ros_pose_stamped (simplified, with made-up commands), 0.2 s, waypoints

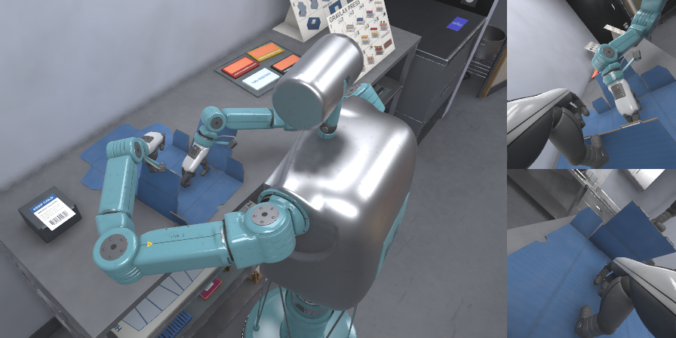R 472 -16 -1, 1 1 -100, 18 98 1, 28, tips 16 17 106, 16 77 107, 6 43 74. L 524 73 150, 9 -21 -97, -38 90 -23, 26, tips 17 -19 106, 16 -77 108, 6 -42 74. Base. Camera -160 666 1040, 35 -58 -73, -85 -53 2
right_pose: {position: {x: 0.4724, y: -0.0157, z: -0.0011}, orientation: {x: 0.090, y: 0.996, z: 0.004, w: 0.006}}
right_gripper: {position: 0.0283}
right_thumb: {thumb_x: 0.0158, thumb_y: 0.0169, thumb_z: 0.1064}
right_index: {index_x: 0.0160, index_y: 0.0773, index_z: 0.1073}
right_middle: {middle_x: 0.0061, middle_y: 0.0431, middle_z: 0.0741}
left_pose: {position: {x: 0.5242, y: 0.0726, z: 0.1501}, orientation: {x: -0.196, y: 0.974, z: -0.112, w: 0.024}}
left_gripper: {position: 0.0256}
left_thumb: {thumb_x: 0.0167, thumb_y: -0.0192, thumb_z: 0.1057}
left_index: {index_x: 0.0160, index_y: -0.0774, index_z: 0.1076}
left_middle: {middle_x: 0.0063, middle_y: -0.0421, middle_z: 0.0741}
base: {forward: 0.0000, left: 0.0000, turn_left: 0.000}

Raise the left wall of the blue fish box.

right_pose: {position: {x: 0.4717, y: -0.0172, z: -0.0194}, orientation: {x: 0.090, y: 0.996, z: 0.000, w: -0.001}}
right_gripper: {position: 0.0339}
right_thumb: {thumb_x: 0.0143, thumb_y: 0.0149, thumb_z: 0.1075}
right_index: {index_x: 0.0142, index_y: 0.0851, index_z: 0.1104}
right_middle: {middle_x: 0.0061, middle_y: 0.0432, middle_z: 0.0741}
left_pose: {position: {x: 0.5242, y: 0.1007, z: 0.1804}, orientation: {x: -0.136, y: 0.988, z: -0.077, w: 0.011}}
left_gripper: {position: 0.0273}
left_thumb: {thumb_x: 0.0164, thumb_y: -0.0175, thumb_z: 0.1060}
left_index: {index_x: 0.0160, index_y: -0.0782, index_z: 0.1084}
left_middle: {middle_x: 0.0063, middle_y: -0.0433, middle_z: 0.0742}
base: {forward: -0.0001, left: 0.0002, turn_left: 0.000}
